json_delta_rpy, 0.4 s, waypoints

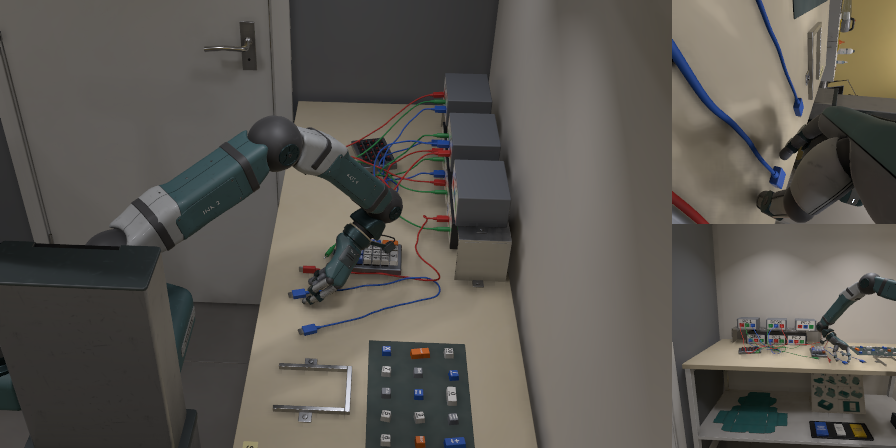R 337 -298 13, 9 71 -70, -99 11 -1, 27, tips 15 18 124, 15 78 125, 7 43 74. Base. Camera -987 -426 1184, 80 5 -60, 6 -100 0

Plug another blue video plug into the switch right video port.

{"arm": {"position": {"x": -0.7, "y": 9.3, "z": 0.9}, "rotation": {"roll": 0.0, "pitch": 0.0, "yaw": 0.5}, "thumb": {"thumb_x": 0.2, "thumb_y": 0.3, "thumb_z": 0.0}, "index": {"index_x": 0.0, "index_y": -1.6, "index_z": 0.0}, "middle": {"middle_x": 0.0, "middle_y": 0.0, "middle_z": 0.1}}}
